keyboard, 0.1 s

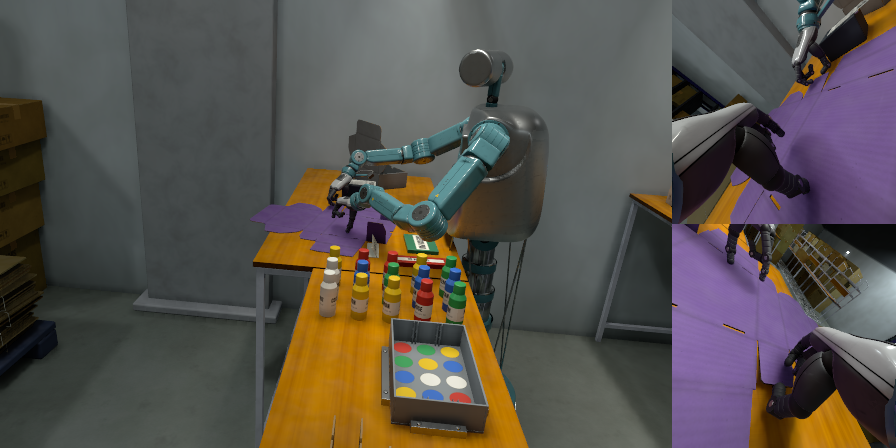R 39 648 1995, -9 99 -8, -71 -12 -70, 18, tips 15 24 108, 17 69 107, 6 44 74. L 55 626 1742, -21 94 25, 59 33 -73, 50, tips 14 -2 124, 15 -91 125, 6 -43 74. Base. Camera 658, 2 34 94, 100 -6 0

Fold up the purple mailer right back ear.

R> a2 r10 s5 x3 thumb 1 1 -1 L> z4
